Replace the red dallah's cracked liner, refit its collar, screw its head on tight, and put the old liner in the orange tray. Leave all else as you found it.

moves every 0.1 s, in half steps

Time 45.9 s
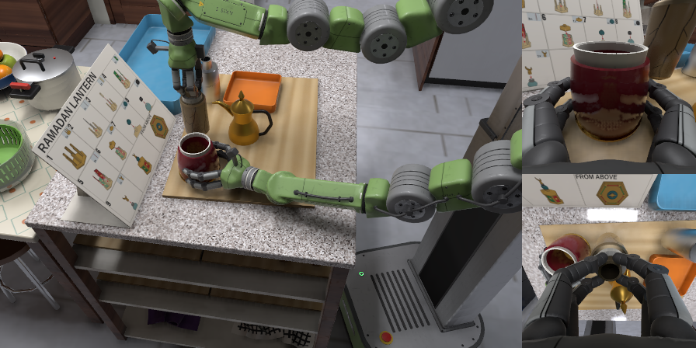C549 R449674473500600500512500599006t519491644i518513644m482517645r482485644e526623467 L455708440414514550550500586100t518558648i518442647m482441647r482559647e578673382

R504542500
R504524499
R506518498
R506508498
R506502498
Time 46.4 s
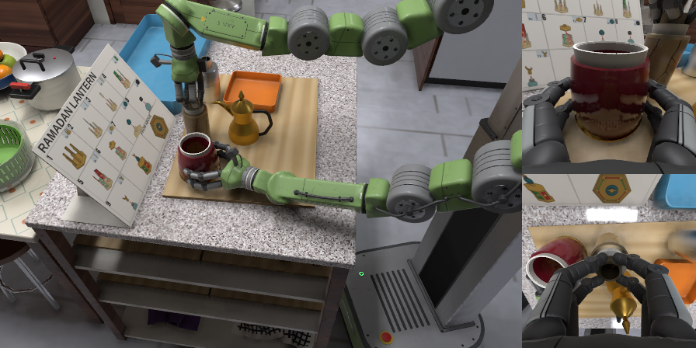C549 R449682473500600500512500599006t519491644i518513644m482517645r482485644e527628467 L456708440414514550550500586100t518558648i518442647m482441647r482559647e578673382

hold
hold
Rt499503498i500496498m500492497r500505498
Rt500501500i500499500m500499500r500501500
Rt500499500i500501500m500501500r500499500
Rt500499500i500502500m500502500r500499500
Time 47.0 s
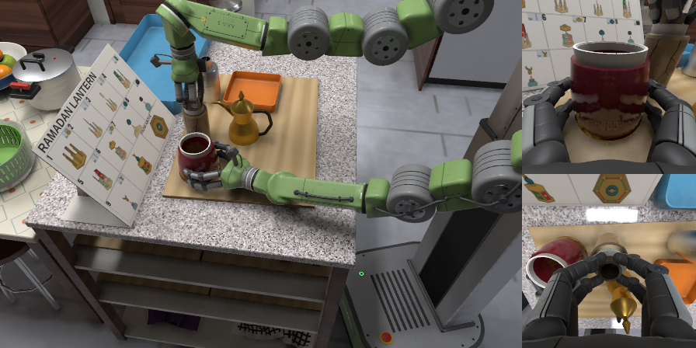C549 R449682473500600500512500599008t519490645i518514644m482518645r482484644e527628467 L456708439414514550550500586100t518558648i518442647m482441647r482559647e578673382

Rt500498500i500503500m500502500r500498500
Rt500497500i500503500m500503500r500498500
Rt500486501i500512502m500510501r500489501
Rt499479501i500517502m500515501r500483502
Rt499479501i500512502m500514501r500487502
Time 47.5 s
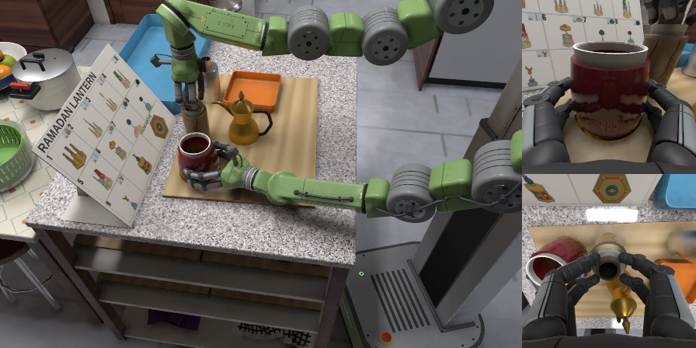C549 R449682473500600500512500599032t519477646i518524645m482527646r482474645e527628467 L456708440414514550550500586100t518558648i518442647m482441647r482559647e578673382

Rt499490501i500505501m500507501r500494501
R504498499t500500501m500499500r500501500
Rt500504500m500496500
Rm500496500r500502500
hold
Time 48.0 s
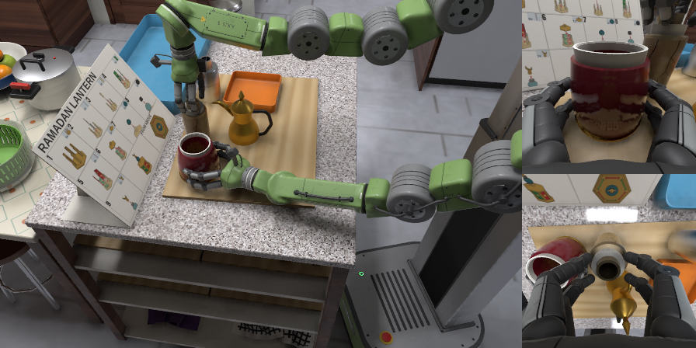C549 R449682473500600500512500599044t518469646i518529646m482531646r482469646e526628467 L456708440414514550550500586100t518558648i518442647m482441647r482559647e578673382

R506488498
R506472498
R506462515499502503500i500501500
R509462544500506504500
R511470573500510506500
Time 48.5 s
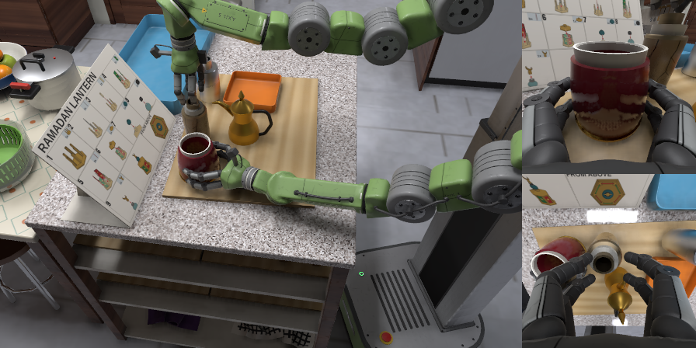C549 R450676477498600500513500599044t518470646i518530646m482530647r482470646e527626469 L456708439414514550550500586100t518558648i518442647m482441647r482559647e578673382

R512480590501514508500
R513490598501516508500
R511492599504516509500
R511494599504516509500
R513494598504516511500
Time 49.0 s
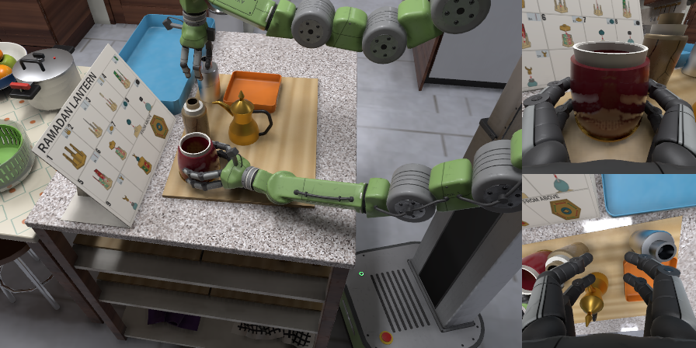C549 R452673502491600502527500596044t518470646i518530646m482530647r482470646e531628481 L456708440414514550550500586100t518558648i518442647m482441647r482559647e577673382

R513494594504516509500
R512494590504516509500
R509494574503512507500
R508496553502508506500
R505496530
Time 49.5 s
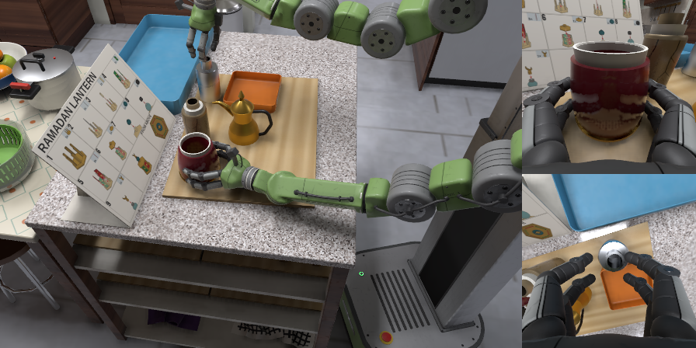C549 R454673523485599506538500593044t518470646i518530646m482530647r482470646e534629491 L456708440414514550550500586100t518558648i518442647m482441647r482559647e577673382

R504496511503502501500
hold
hold
hold
hold
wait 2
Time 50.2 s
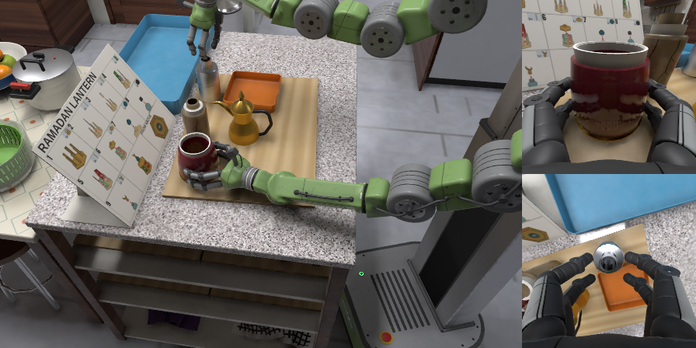C549 R454672525484599507538500592044t518470646i518530646m482530647r482470646e534629491 L456708440414514550550500586100t518558648i518442647m482441647r482559647e577673382

R503496497
hold
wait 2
R505512496
R505526496
R505538496
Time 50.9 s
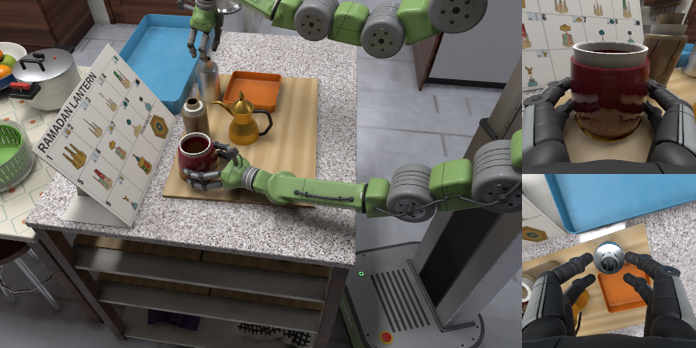C549 R454675524484599507538500592044t518470646i518530646m482530647r482470646e534631491 L456708440414514550550500586100t518558648i518442647m482441647r482559647e577673382

R504538499
R504534499
R504526499
R504512499
hold
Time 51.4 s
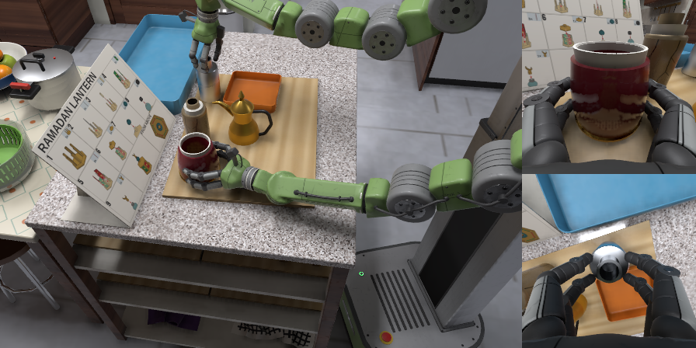C549 R454683524485599507538500592044t518470646i518530646m482530647r482470646e535635491 L456708440414514550550500586100t518558648i518442647m482441647r482559647e577673382

R503496497
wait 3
Rt500504500i500495500m500495500r500505500
hold
Rt500504500m500495500
Rt500504500i500495500m500495500r500504500
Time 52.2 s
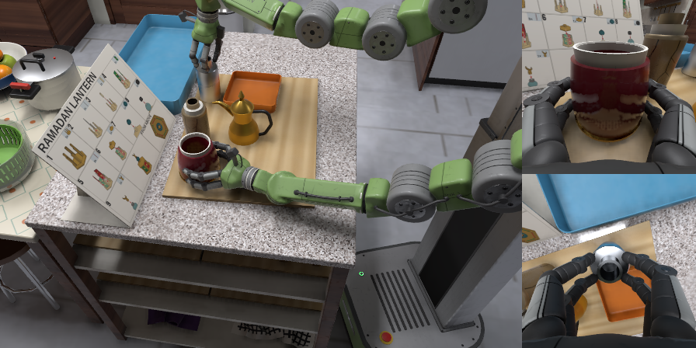C549 R454683524484599507538500592036t518474646i518526646m482526647r482474646e535635490 L456708440414514550550500586100t518558648i518442647m482441647r482559647e577673382

Rt500504500m500495500r500504500
Rt500504500i500496500m500495500r500504500
Rt500504500i500496500m500495500r500504500
Rt500504500i500496500m500495500r500504500
Rt500504500i500496500m500495500r500504500
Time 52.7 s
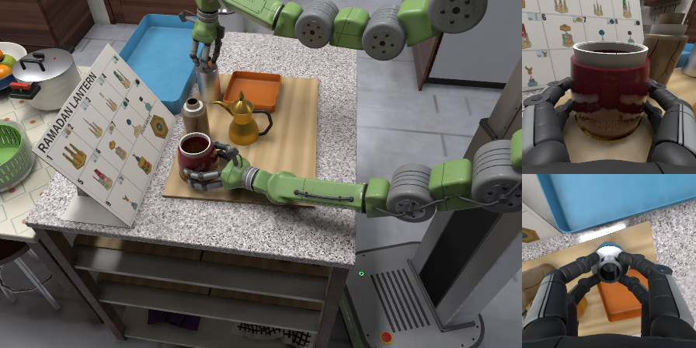C549 R454683524484599507538500592024t518480646i518520646m482519647r482480646e535635490 L456708440414514550550500586100t518558648i518442647m482441647r482559647e577673382

Rt500504500i500496500m500495500r500504500
Rt500504500i500496500m500501500r500504500
Rt500504500i500496500r500504500
Rt500499500i500495500r500505500
R504498499t500503499i500493498m500490497r500505498
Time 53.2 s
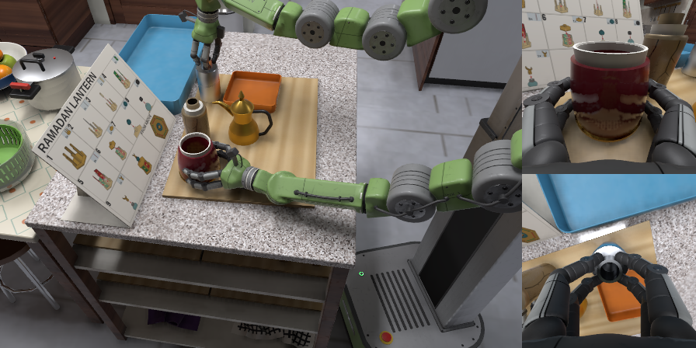C549 R454683524484599507538500592016t518484646i518516647m482519647r482485647e535635490 L456708440414514550550500586100t518558648i518442647m482441647r482559647e577673382

Rt500507497i500488495m500484495r500511495
hold
Rt500508497i500488495m500487495r500513495
Rt500508497r500513495
Ri500488495m500487495
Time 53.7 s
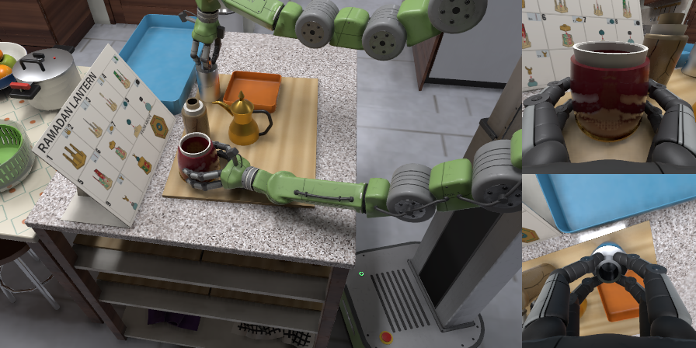C549 R454683524484599507538500592012t519485646i518514646m482514646r482485646e535635490 L456708440414514550550500586100t518558648i518442647m482441647r482559647e577673382

Rt500508497r500514495
R503488497i500487495m500486495r500514494
R503474497t500509497
R493452488t499509496i500486494m500485494r500516493
R479434474t499511495i500484492m500483492r500518492
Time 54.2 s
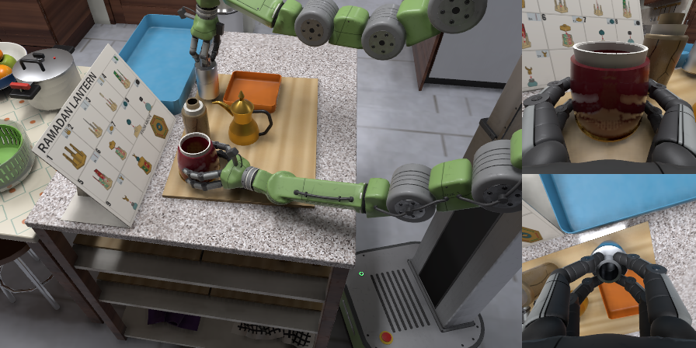C549 R453679523484599507538500592012t519486646i518514646m482514646r482486646e534633490 L455708440414514550550500586100t518558648i518442647m482441647r482559647e578673382

R470420456i500483492m500482492
R469412443
R476410432499500498500i500484493
R484412425
R493416417497500499500
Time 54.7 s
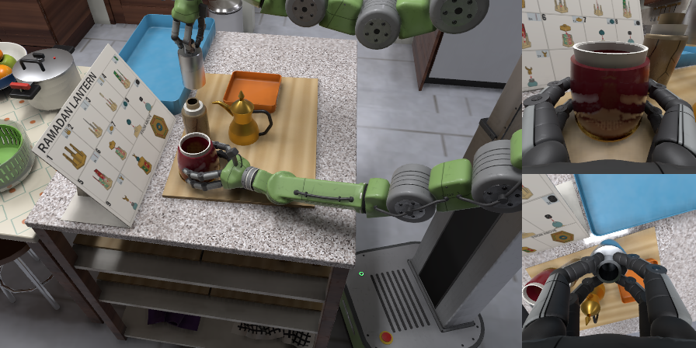C549 R445658509485599507538500592011t519486645i518513645m482514646r482486646e527616484 L455708440414514550550500586100t518558648i518442647m482441647r482559647e578673382

R504424411
R512436405499500498500
R519444400
R526458395499500496500
R529470392
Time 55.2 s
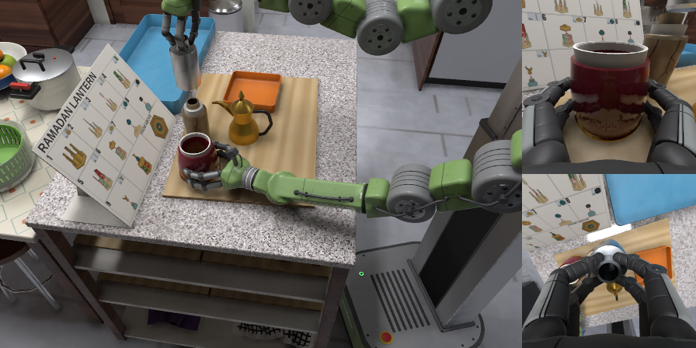C549 R447643485486599506539500592011t519486645i518513645m482514646r482486646e528609472 L456708439414514550550500586100t518558648i518442647m482441647r482559647e578673382

R530484390
R530496390499500496500
R528508390
R524520390
R517530395499500498500
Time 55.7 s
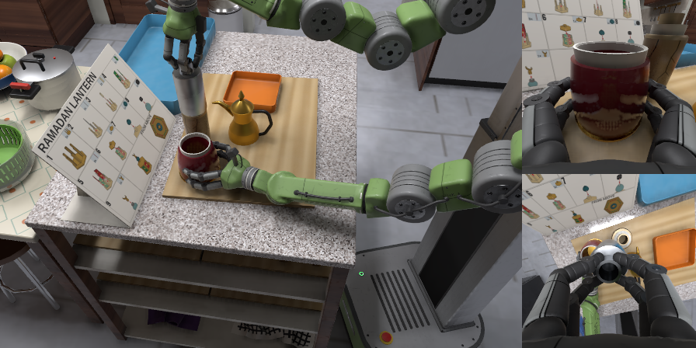C549 R453643457488599505539500592011t519486645i518513645m482514646r482486646e532612457 L456708439414514550550500586100t518558648i518442647m482441647r482559647e578673382

R510538406
R507540429
R505540457
R503528481
hold
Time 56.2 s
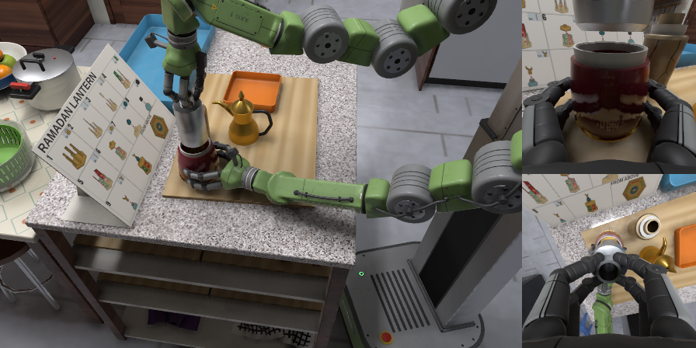C549 R453653441489599505539500592011t519486645i518513645m482514646r482486646e532619449 L455708439414514550550500586100t518558648i518442647m482441647r482559647e578673382

Ri501485494m501482492r501518492
R504496500
hold
R504504499
R504514499
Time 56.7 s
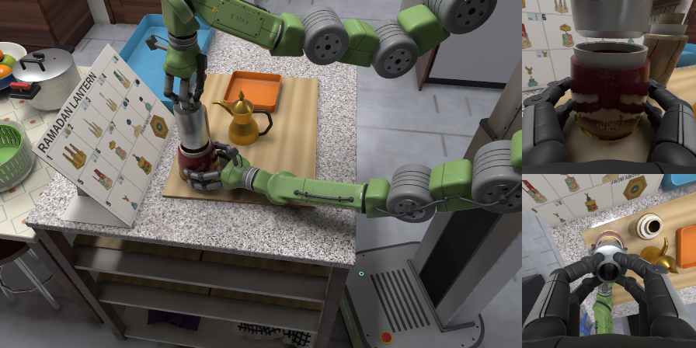C549 R453654441489599505539500592011t519486645i518514646m482514646r482486646e532620450 L456708439414514550550500586100t518558648i518442647m482441647r482559647e578673382

R504528500 Lt500470499m500555492r500439490
R503538501
R504552500
R504566499
R504576499
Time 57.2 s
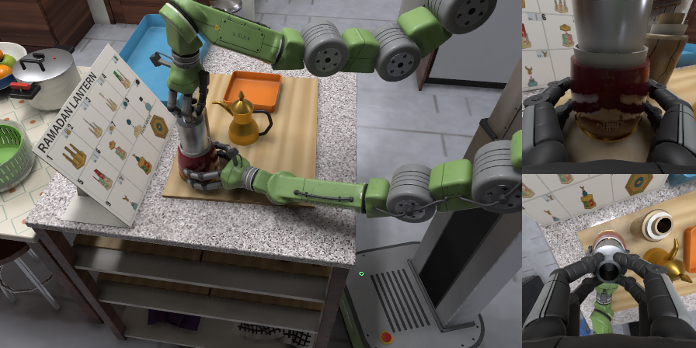C549 R453666441489599505539500592011t519486645i518514646m482514646r482486646e533629450 L456708440414514550550500586100t519558648i518442647m482441647r482559647e577673382

R504576499
R504562499
R504544499
R504522499
Ri501485494m501481491r501518492
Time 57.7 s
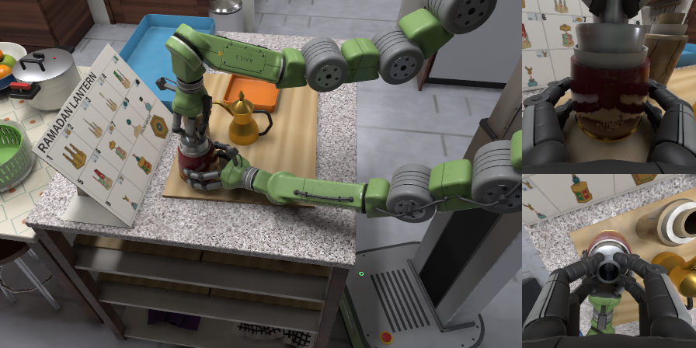C549 R453681441489599505539500592011t519486645i518514646m482514646r482486646e534638450 L456708440414514550550500586100t519558648i518442647m482441647r482559647e578673382

R504498499
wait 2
R504500499t500506498i501492497m501490496r501509496
Rt500501500i500499500m500499500r500501500
Rt500499500i500501500m500501500r500499500
Rt500498500i500501500m500501500r500499500
Rt500498500i500502500m500502500r500498500
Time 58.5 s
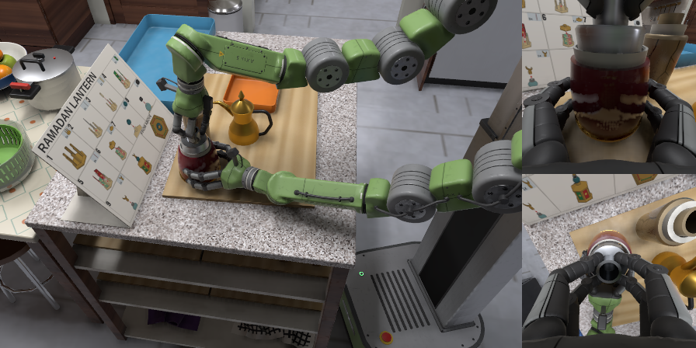C549 R453681441489599505539500592015t519484646i518516646m482516646r482484646e534639450 L456708439414514550550500586100t519558648i518442647m482441647r482559647e577673382

Rt500497500i500502500m500502500r500497500
Rt500490500i500510500m500510500r500490500
Rt499485500i500516500m500518499r500484500
Rt499483500i500518500m500520499r500483500
Rm500513500
